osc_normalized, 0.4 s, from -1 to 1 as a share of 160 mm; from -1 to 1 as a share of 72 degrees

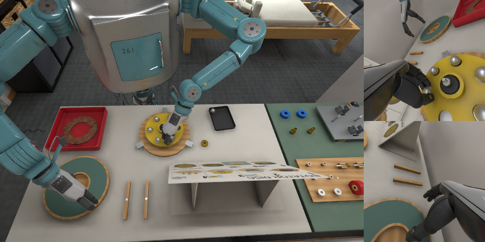R 536 -335 88, -9 -5 -99, 87 49 -10, 89, tips 15 -5 124, 21 99 126, 4 99 125. L 434 15 57, 0 0 -100, -58 82 0, 18, tips 15 -29 124, 24 -62 125, 7 -63 125. Base. Camera 789 -115 736, -50 25 -83, 40 92 3

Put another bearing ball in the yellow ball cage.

[0.000, 0.000, 0.000, 0.000, 0.000, 0.000, -0.85, 0.000, 0.000, 0.000, 0.000, 0.000, 0.000, 0.000, 0.000, 0.000, 0.005, -0.152, -0.004, 0.003, -0.004, -0.303, 0.95, 0.000, 0.000, 0.000, 0.000, 0.000, 0.000, 0.000, 0.000, 0.000, 0.000, 0.000, 0.000]
